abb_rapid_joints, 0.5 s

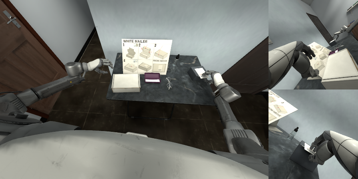R joints 18 37 -5 48 -35 34 67, 728 -504 80, 68 20 -71, 68 21 71, 19, tips 16 32 134, 25 68 135, 7 67 135, -11 68 131. L joints 15 64 -40 92 -19 32 71, 594 285 172, 36 -53 -77, -43 63 -64, 49, tips 13 -18 134, 25 -83 135, 6 -83 135, -11 -85 132. Torso joints 766. Base. Camera 123 11 700, 52 8 -85, 16 -99 0
T_ROB_R: MoveAbsJ [17.8,36.6,-5.4,48.3,-35.3,34.0,66.9], vmax, fine, tool0;
T_ROB_R: g_MoveTo 19.0;
T_ROB_R: Set_thumb [15.6,32.2,133.8];
T_ROB_R: Set_index [24.6,67.7,135.3];
T_ROB_R: Set_middle [6.7,67.1,135.2];
T_ROB_R: Set_ring [-11.5,67.5,131.2];
T_ROB_L: MoveAbsJ [14.9,63.6,-39.7,91.9,-18.6,31.7,71.4], vmax, fine, tool0;
T_ROB_L: g_MoveTo 48.8;
T_ROB_L: Set_thumb [13.3,-18.3,133.8];
T_ROB_L: Set_index [24.6,-83.2,135.0];
T_ROB_L: Set_middle [6.4,-83.5,135.2];
T_ROB_L: Set_ring [-10.9,-84.7,131.6];
Set_torso [765.8];
Set_base [0.0,0.0,0.0];

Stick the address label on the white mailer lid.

T_ROB_R: MoveAbsJ [17.5,37.0,-5.5,49.4,-35.5,33.4,67.7], vmax, fine, tool0;
T_ROB_R: g_MoveTo 4.2;
T_ROB_R: Set_thumb [17.0,39.2,134.1];
T_ROB_R: Set_index [24.7,58.8,135.6];
T_ROB_R: Set_middle [6.7,58.4,135.3];
T_ROB_R: Set_ring [-11.5,58.5,131.3];
T_ROB_L: g_MoveTo 48.9;
T_ROB_L: Set_thumb [13.1,-18.1,133.8];
T_ROB_L: Set_index [24.5,-83.3,135.0];
T_ROB_L: Set_middle [6.5,-83.4,135.3];
T_ROB_L: Set_ring [-10.9,-84.5,131.6];
Set_base [-0.1,0.0,0.0];
